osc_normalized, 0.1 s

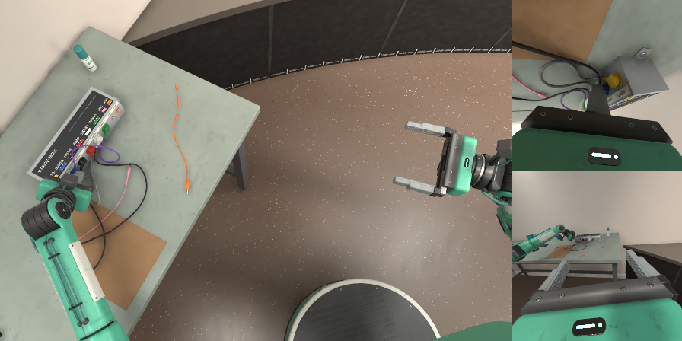R 508 -68 247, 56 82 -7, 83 -56 5, 110. L 749 656 36, 68 -8 -73, 47 81 35, 0. Camera 340 288 959, 30 -8 -95, -29 -96 -1

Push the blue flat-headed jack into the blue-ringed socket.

[0.000, 0.000, 0.000, 0.000, 0.000, 0.000, -1.00, 0.001, 0.000, 0.000, 0.000, 0.000, 0.000, 0.99]
